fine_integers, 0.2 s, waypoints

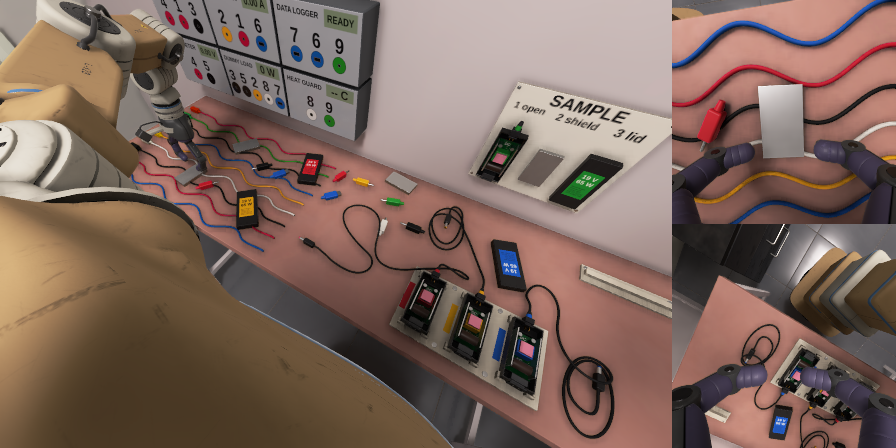R 290 -234 206, 0 0 -100, -64 77 0, 27, tips 0 -22 130, 0 21 130. L 222 719 25, -11 -1 -99, -8 100 0, 50, tips 0 34 130, 0 -33 131. Base. Head 42 54. Camera 70 52 525, 43 39 -81, 67 -74 0
29015,-23364,20637,10618,-29539,-25,2723,0,-2234,12969,0,2148,13024,22224,71902,2485,1234,-30335,78,4982,0,3357,13045,0,-3285,13100,0,0,0,7330,9423

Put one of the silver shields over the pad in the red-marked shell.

29023,-23348,20658,10619,-29542,-27,2684,0,-2228,12970,0,2100,13024,22264,71790,2574,1239,-30331,96,4980,0,3352,13046,0,-3294,13091,-16,-9,3,7328,9423
